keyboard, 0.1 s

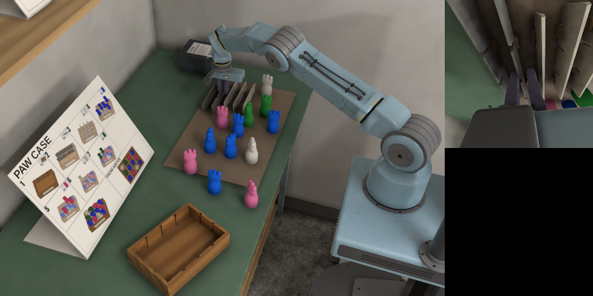R 2 1020 1399, 0 100 0, 94 0 -33, 13. Base. Camera 1866, 0 68 73, 100 -1 0

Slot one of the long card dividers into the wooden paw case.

-
